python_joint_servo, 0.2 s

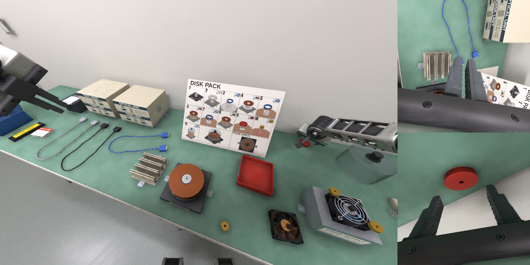R joints 76 54 -113 60 -126 42 -96, 560 -547 39, 41 -45 -80, 74 67 0, 64. L joints 110 86 -86 126 87 -87 -75, 399 351 344, 48 0 -88, 80 -41 44, 6. Torso joints 461. Base. Head 0 46. Camera 120 0 534, 70 0 -72, 0 -100 0
right.servo_j([1.331, 0.945, -1.970, 1.051, -2.191, 0.727, -1.680])
right.gripper.move(0.064)
left.servo_j([1.924, 1.507, -1.493, 2.194, 1.523, -1.520, -1.311])
left.gripper.move(0.006)
torso.move(0.461)
base.move(0.000, 0.000, 0.000)
head.move(0.000, 0.798)

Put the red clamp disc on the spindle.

right.servo_j([1.287, 0.907, -1.969, 0.981, -2.180, 0.685, -1.682])
left.servo_j([1.924, 1.509, -1.493, 2.195, 1.523, -1.520, -1.312])
left.gripper.move(0.008)
